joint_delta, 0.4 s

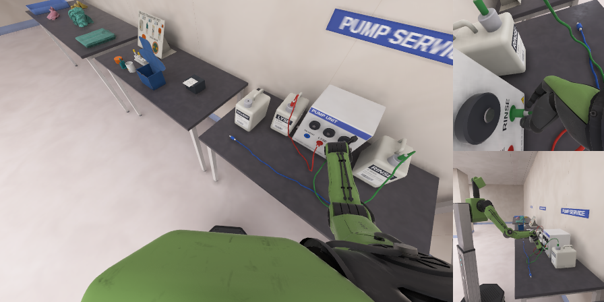R joints 21 29 62 -66 154, 562 -518 92, 76 -18 -63, -60 -57 -56, 13, tips 15 27 124, 15 67 125, 6 43 71, -10 40 65. Torso joints 837. Base. Head 4 58. Camera 119 4 777, 53 4 -85, 7 -100 0

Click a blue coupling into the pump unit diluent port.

R432524644412532501t500500500m500500503r500500500 B500500500
